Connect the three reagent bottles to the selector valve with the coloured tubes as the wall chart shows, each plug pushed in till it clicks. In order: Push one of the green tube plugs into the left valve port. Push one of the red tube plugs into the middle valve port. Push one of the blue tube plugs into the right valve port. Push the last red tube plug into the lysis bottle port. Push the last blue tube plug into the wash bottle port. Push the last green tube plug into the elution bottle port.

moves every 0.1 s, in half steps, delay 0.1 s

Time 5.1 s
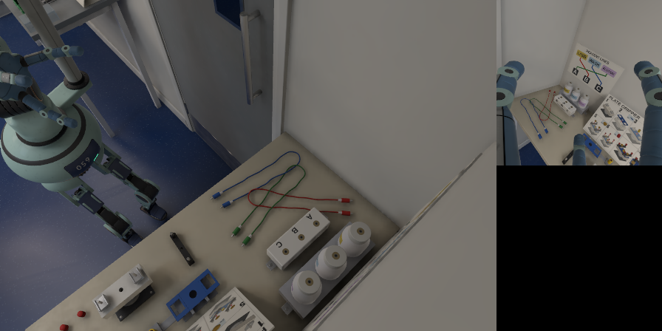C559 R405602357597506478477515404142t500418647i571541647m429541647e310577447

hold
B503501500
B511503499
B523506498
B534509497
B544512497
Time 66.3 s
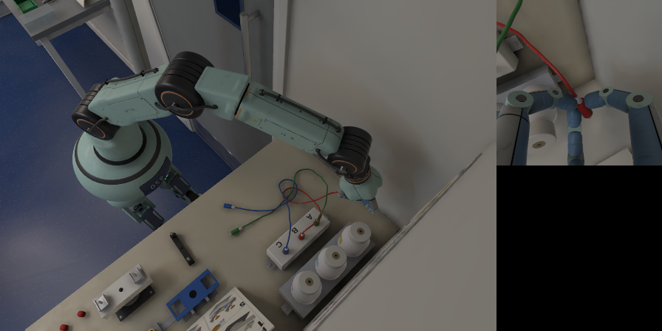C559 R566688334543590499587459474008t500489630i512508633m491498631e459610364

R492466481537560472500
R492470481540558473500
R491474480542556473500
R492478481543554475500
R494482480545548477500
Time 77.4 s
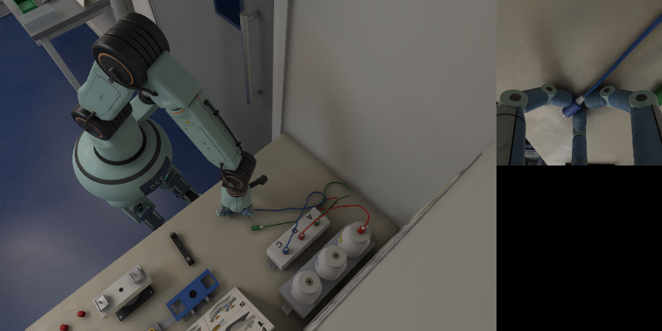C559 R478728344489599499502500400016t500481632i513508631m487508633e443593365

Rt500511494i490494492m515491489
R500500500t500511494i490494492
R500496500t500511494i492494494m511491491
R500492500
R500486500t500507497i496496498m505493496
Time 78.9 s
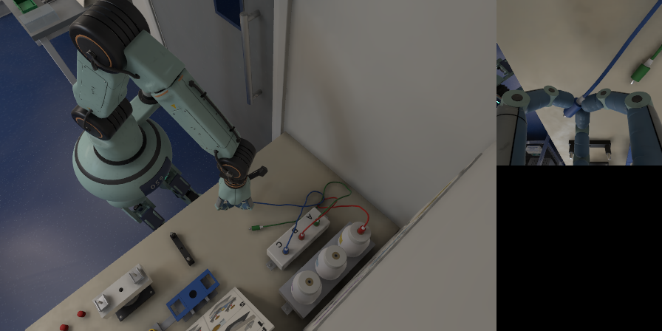C559 R477715344489599499502500400008t500484632i509507630m494508631e435587369

R507440495
R513416491502498499500
R522404483502494496500i495496496m505492494
R536400471505488489500t500509495i494495495m507491493
R549404462508484480500t500510494i492494494m508490492
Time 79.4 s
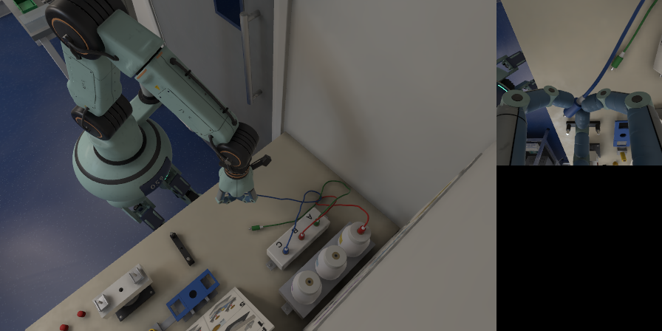C559 R483692340493600501507501400008t500484632i509507630m494508631e425580373

R562414453513480469500i492494493m509490491
R571426444513478459500
R578440437513478455500
R586452434512480453500
R589466432510480452500
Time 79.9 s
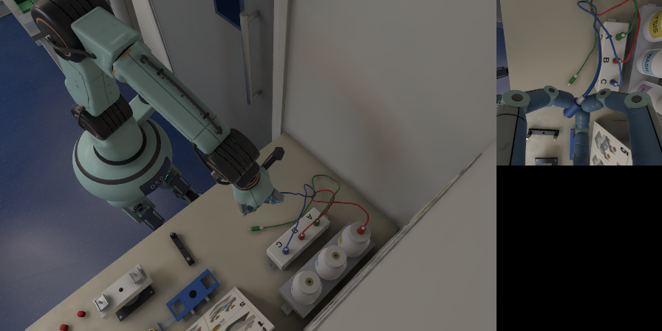C559 R503673326527595513528505404008t500484632i509506630m495508631e424582368

R593478431508480451500
R595492430505480448500
R598504430504482446500
R598516435502484450500
R596528442501486456500
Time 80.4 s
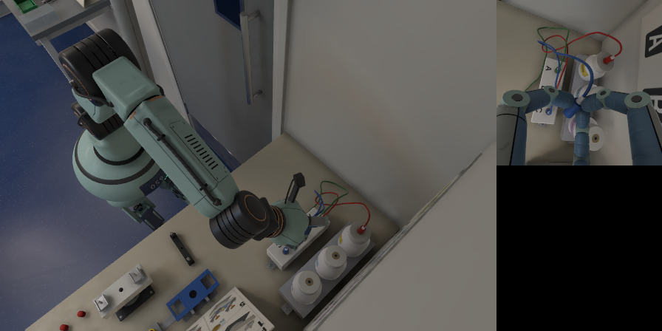C559 R527669309560576525545494411008t500484632i509506630m495508630e432591354

R585542454500492471500
R569548467498498487500
R549546486
R529540497
R514524500t500509495i494495495m506491494
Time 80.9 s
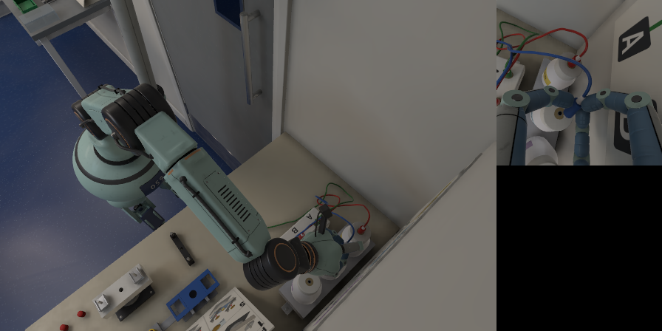C559 R547680299570565529548485414008t500484632i509506629m495508630e445611340

Rt500507496i496496496m504492495
hold
hold
R498508501
R498514501
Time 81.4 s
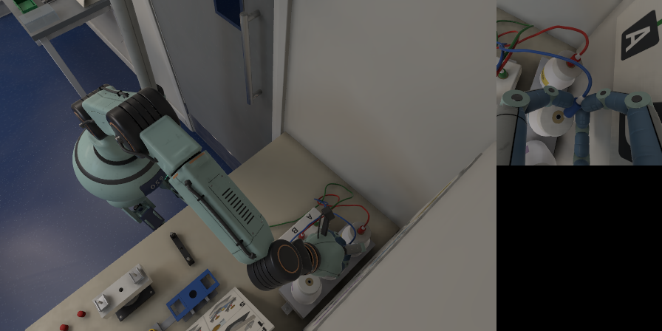C559 R547681299571565528548485414008t500484632i509506630m495508631e446612340

R497514499
R497512499
R498512501
R500512500
R500510500
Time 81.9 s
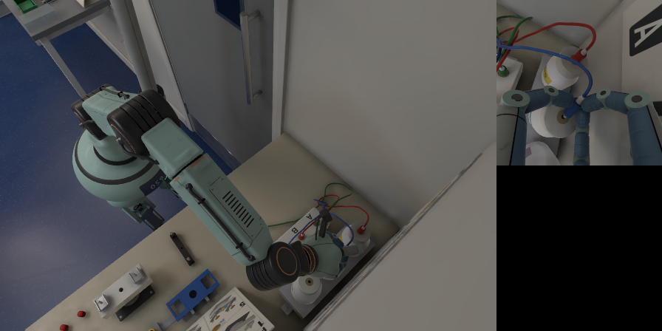C559 R547685300571565528548485413008t500484632i509506630m495508631e446613339

R499508498
R497508499
R496508498t500509495i494496495m505491494
R493506493t500510494i492495494m505490493
R489504491t500511493i490494492m506489492
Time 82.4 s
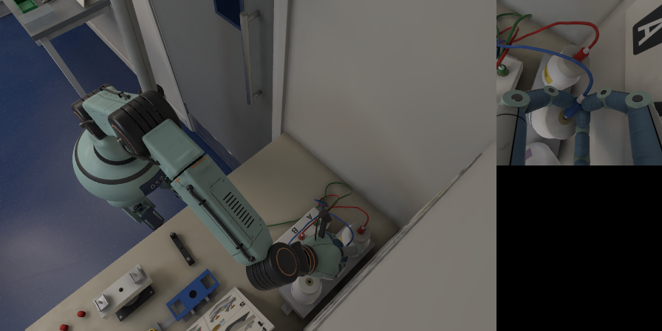C559 R546686300571565528548485413008t500484632i510506630m496508630e446613339

R485504489
R482506488
R481508486500500500500
R485506489
R490508490
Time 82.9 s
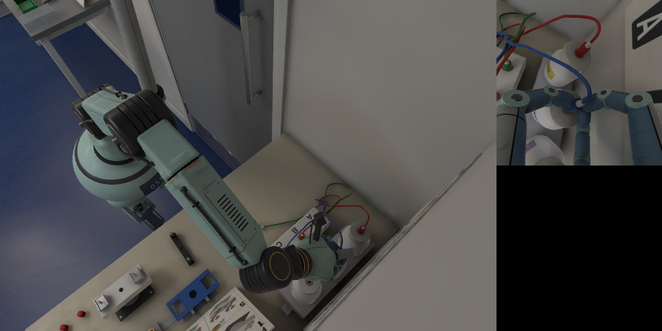C559 R543685298571564528548485413008t500484632i509506629m496508630e445612339

hold
hold
hold
R498508494504500502500t500514491i489493492m507487491
R501510494508500504500t500517488i485491487m511485486
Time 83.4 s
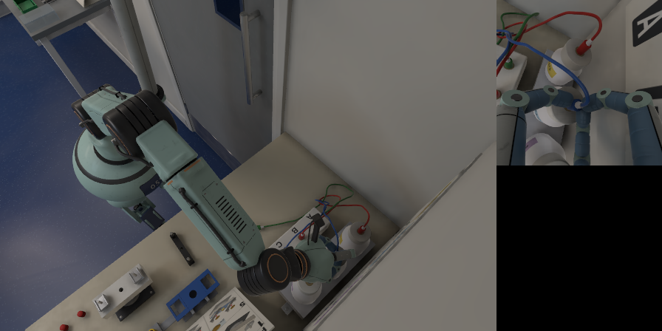C559 R543685298571564529548486413008t500483633i509506629m496508630e444612338

R503512493508500504500t500518487m511485485
R503514493507500503500i484491486
R503518493
R501520494
R501522494t500517488i484491487m513487485
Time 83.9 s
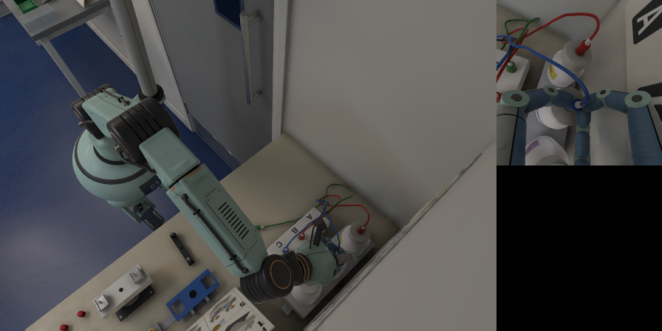C559 R543687297570564532548492413008t500483632i510506629m497508629e446616336

R501520494
R501520494
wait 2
R502510496t500509494i491495494m506493493
R501500497t500500499i499500500m499500500
R501500497t500498500i502501500m498501500
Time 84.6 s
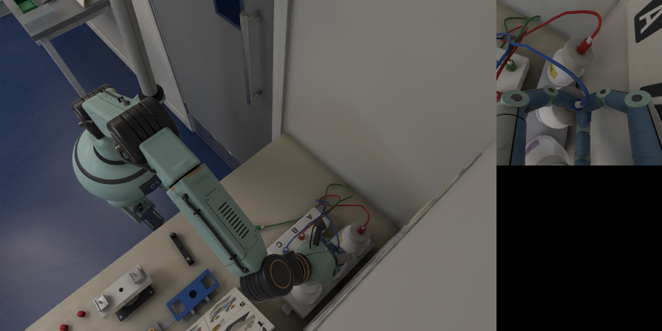C559 R543687297570564532548491413008t500483633i510505629m498507629e446615336

R501500497t500496500i504502500m496502500
R496500498
R489498495500500500500t500500499i499500500m500501500
R479492490496500505500t500497500i505503502m489504502
R468486488495500511500i506504502m487504502
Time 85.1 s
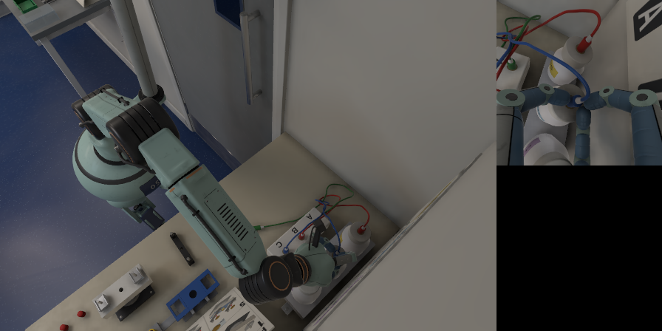C559 R541686296569565532548491413015t500479633i513507629m495509629e444614337

R454474483494500516500t500495500i509505503m485504502
R445466477492500520500m491502502
R443456474492500520500i504503502m495501501
R449456479494498519500m497500501
R469472487
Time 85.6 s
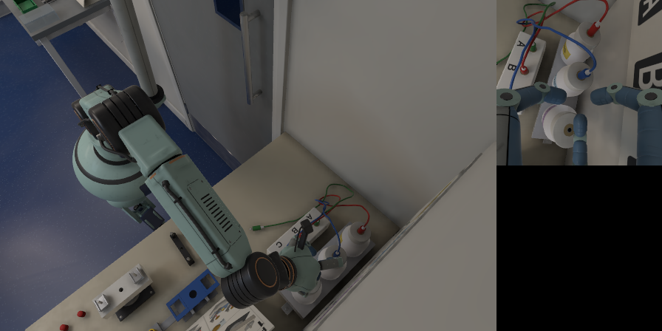C559 R528678291558577527549493413034t500474632i521512632m479513632e438606339

hold
R500500500
hold
R498500504500502500500
R486504522504506502500
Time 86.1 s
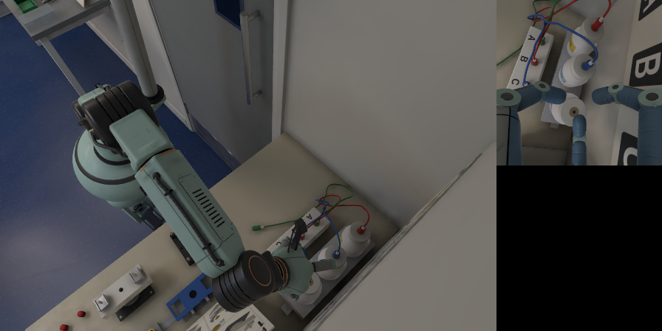C559 R525676290556579527550494413035t500474632i522513633m478513633e438605339

R471508542509514506500
R460514554523534513500
R454522561535552519500
R456528559532558529500
R461530556524556539500
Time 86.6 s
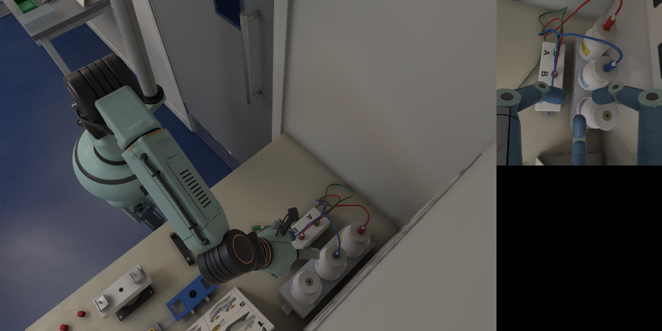C559 R516680303555579525521517404035t500474632i522513633m478513633e431594349

R467528551517552542500
R472528544508546540500
R474528540504546541500
R476528539502546538500
R479530536499544534500
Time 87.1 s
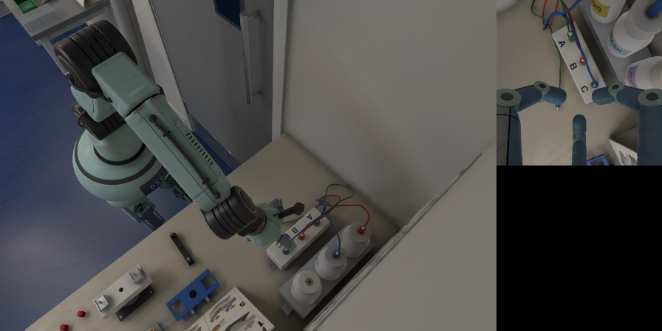C559 R507688315533593514466525409035t500474632i522513633m478513633e431588359

R479532534495544532500
R481532532493546532500
R482532530492546530500
R482536530489544530500
R483542529486542529500
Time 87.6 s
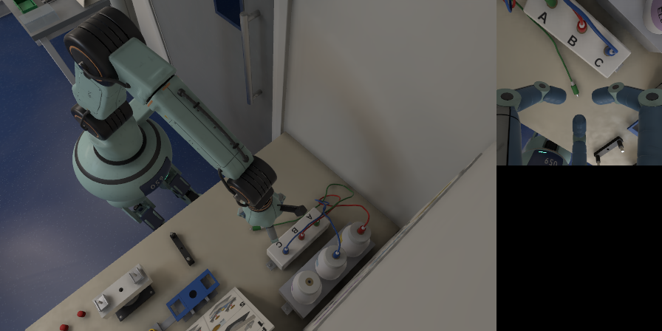C559 R500697324508600501427506432035t500474632i522513633m478513633e436589364

R483552529486534526500
R483562529488522521500
R488558521491512511500
R492544510
R497524502
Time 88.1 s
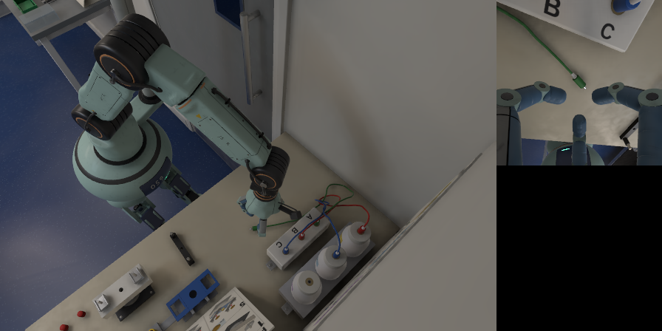C559 R496711330489599491414486450035t500474632i522513633m478513633e444594365

R500508500
hold
hold
R497518499500494500500
R496536501500490500500
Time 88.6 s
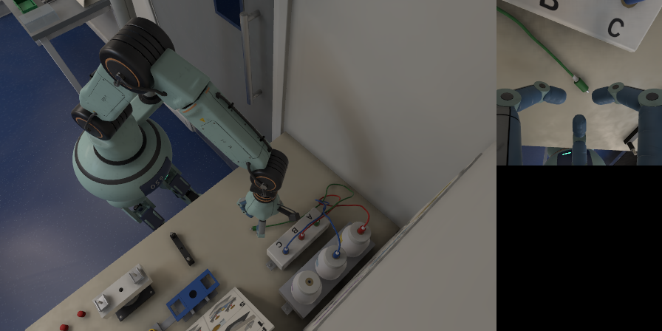C559 R496715330489599490415486449035t500474632i522513633m478513633e446595364

R497542499502490499500
R498540501502490499500
R498536501
R500528500
R500522500
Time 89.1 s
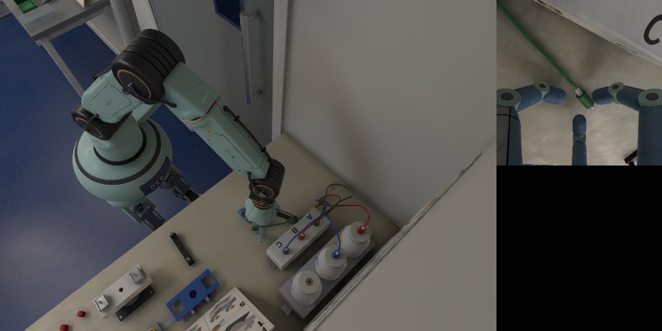C559 R495726330490599491418486444035t500474632i522513633m478513633e450600362

R500516500
hold
hold
Rt500499502
Rt500504502i496497500m504497500
hold
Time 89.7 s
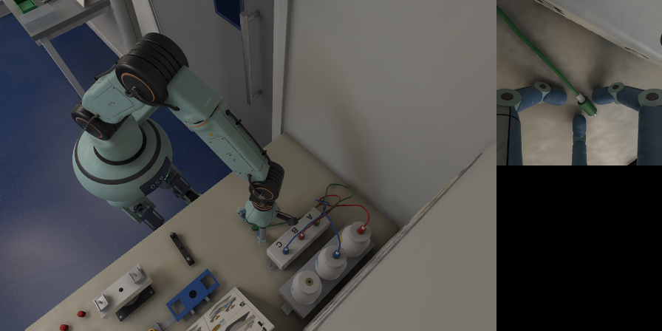C559 R496727330490599491418487444035t500475631i522513633m478513633e450601361

Ri496497500m504497500
Rt500502501i495497500m504498500
Rt500502501i495498500m504498500
Ri495497500m505498500
Rt500502501i495497500m505498500
